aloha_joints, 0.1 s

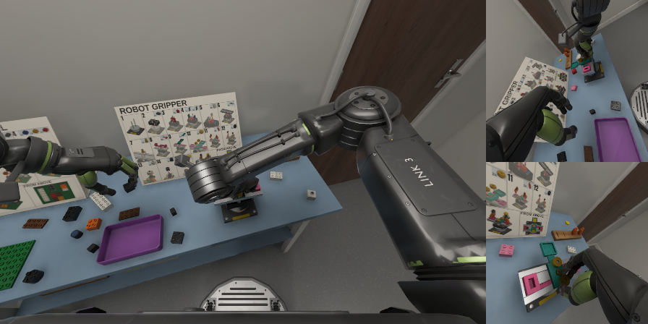R joints 96 1 -105 112 69 -106 146, 376 18 949, 1 -1 -100, 82 -58 1, 16, tips 13 32 123, 24 62 125, 6 63 124, -10 43 56, -22 42 51. L joints 105 96 -95 129 106 -63 -19, 338 307 1038, 1 0 -100, -64 77 0, 31, tips 15 -24 124, 24 -70 126, 6 -70 125, -10 -40 66, -21 -39 59. Torso joints 437. Base. Head 0 49. Camera 100 4 1403, 66 0 -75, 0 -100 0
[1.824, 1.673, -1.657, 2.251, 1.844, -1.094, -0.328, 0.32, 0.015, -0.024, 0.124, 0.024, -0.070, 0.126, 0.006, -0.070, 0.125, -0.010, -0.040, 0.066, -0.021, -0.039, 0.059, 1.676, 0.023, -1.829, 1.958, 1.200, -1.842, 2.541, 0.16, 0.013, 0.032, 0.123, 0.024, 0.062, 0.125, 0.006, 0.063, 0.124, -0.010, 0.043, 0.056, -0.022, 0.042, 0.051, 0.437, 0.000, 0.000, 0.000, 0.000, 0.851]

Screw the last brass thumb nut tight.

[1.824, 1.672, -1.657, 2.254, 1.843, -1.094, -0.324, 0.33, 0.015, -0.024, 0.125, 0.024, -0.070, 0.126, 0.006, -0.070, 0.125, -0.010, -0.040, 0.066, -0.021, -0.039, 0.059, 1.657, -0.027, -1.806, 1.844, 1.320, -1.928, 2.703, 0.00, 0.017, 0.054, 0.116, 0.022, 0.051, 0.121, 0.006, 0.054, 0.120, -0.010, 0.043, 0.055, -0.022, 0.042, 0.051, 0.437, 0.000, 0.000, 0.000, -0.002, 0.850]
